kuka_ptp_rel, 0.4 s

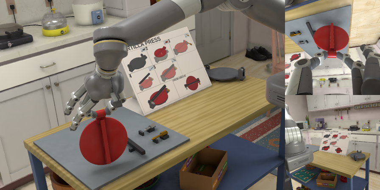R joints -73 53 13 54 -66 88 -15, 325 702 215, 48 -2 -88, 13 99 5, 23, tips 0 -26 175, 30 94 176, 0 20 177, -30 94 176. Torso joints 743. Camera -687 1150 734, 79 -47 -40, -54 -84 -8

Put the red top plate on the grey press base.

PTP_REL {A1 6.97, A2 -11.76, A3 2.20, A4 16.81, A5 3.93, A6 -7.36, A7 1.54}
GRIP(8.4)
